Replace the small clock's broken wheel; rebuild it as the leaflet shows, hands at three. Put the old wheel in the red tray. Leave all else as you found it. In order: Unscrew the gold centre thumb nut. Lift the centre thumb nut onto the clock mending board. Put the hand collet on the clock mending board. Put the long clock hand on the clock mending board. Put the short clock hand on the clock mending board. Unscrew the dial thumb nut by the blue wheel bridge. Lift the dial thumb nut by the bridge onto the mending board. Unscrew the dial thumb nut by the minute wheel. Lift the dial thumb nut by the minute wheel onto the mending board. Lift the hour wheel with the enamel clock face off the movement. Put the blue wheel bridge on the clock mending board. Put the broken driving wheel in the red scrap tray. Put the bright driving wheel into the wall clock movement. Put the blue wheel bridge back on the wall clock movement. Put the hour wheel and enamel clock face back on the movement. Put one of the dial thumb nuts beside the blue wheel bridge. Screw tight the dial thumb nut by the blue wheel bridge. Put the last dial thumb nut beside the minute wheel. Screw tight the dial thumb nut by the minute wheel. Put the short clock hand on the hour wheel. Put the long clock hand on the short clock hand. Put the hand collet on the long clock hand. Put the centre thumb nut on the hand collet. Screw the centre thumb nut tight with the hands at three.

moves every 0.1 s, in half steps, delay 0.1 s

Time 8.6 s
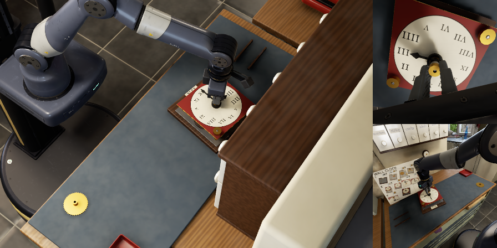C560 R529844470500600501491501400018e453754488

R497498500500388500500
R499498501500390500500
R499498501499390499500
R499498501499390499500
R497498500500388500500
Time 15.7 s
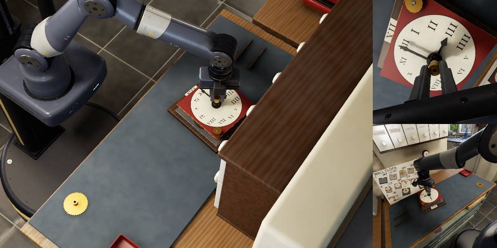C560 R529844470500600500600500499018e453754488

R494498503500388500500
R494498503500388500500
R494498503501412501500
R494498503501458501500
hold
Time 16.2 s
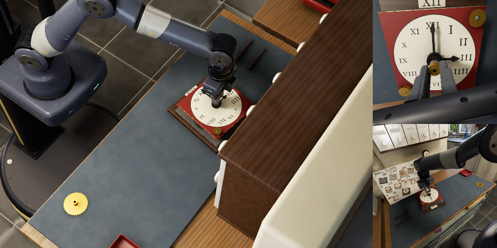C560 R529844470500600500552500586018e453754488

hold
R497498500500500500500
hold
hold
hold
R497498500500500500500
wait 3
R497498500500500500510
R497498500500500500508
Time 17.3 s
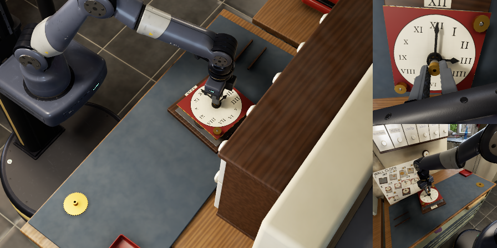C560 R529844470500600500542500591018e453754488

hold
hold
hold
R497498500500532500500
R496498502500578500500
R496498502501604499500
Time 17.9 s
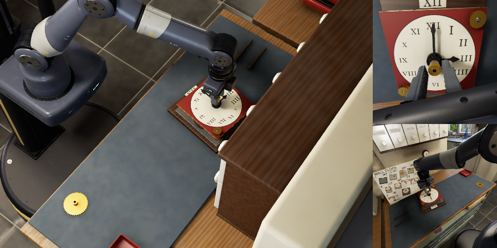C560 R529844470500600500558500582026e453754488

R496498502501610499500
R496498499500612500500
R497498500501612501500
R497498500500614500500
R499498499500616500500
